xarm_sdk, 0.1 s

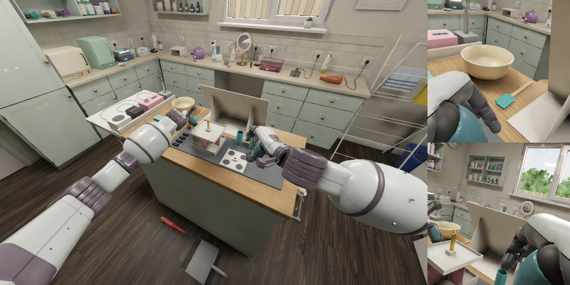R 575 -132 213, 44 36 -83, 90 -8 44, 20, tips 24 30 133, 25 87 135, 9 54 93. L 920 111 69, 34 -52 -78, -84 -54 0, 22, tips 21 -29 153, 22 -88 155, 8 -54 93. Base. Head 0 43. Camera 132 0 648, 73 0 -68, 0 -100 0
right.set_servo_cartesian([574.7, -131.7, 212.6, 152.1, -21.0, 95.5])
right.set_gripper_position(146)
right.move_thumb(24.5, 29.8, 133.3)
right.move_index(25.2, 87.0, 135.0)
right.move_middle(8.9, 54.1, 92.7)
left.set_servo_cartesian([919.9, 110.6, 69.2, 179.9, -38.5, -57.0])
left.set_gripper_position(158)
left.move_thumb(21.4, -28.6, 153.2)
left.move_index(22.4, -88.1, 155.1)
left.move_middle(8.4, -54.1, 92.6)
base.move(0.0, 0.0, 0.0)
head.move(0.1, 43.0)

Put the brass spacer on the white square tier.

right.set_gripper_position(148)
right.move_thumb(24.8, 29.0, 133.5)
right.move_index(25.8, 86.9, 135.4)
right.move_middle(8.9, 54.7, 92.2)
left.set_servo_cartesian([919.9, 111.6, 51.3, 179.9, -38.6, -57.0])
left.set_gripper_position(157)
left.move_thumb(21.2, -28.6, 153.3)
left.move_index(22.3, -87.8, 155.0)
left.move_middle(8.4, -54.2, 92.7)
base.move(0.0, 0.1, 0.0)
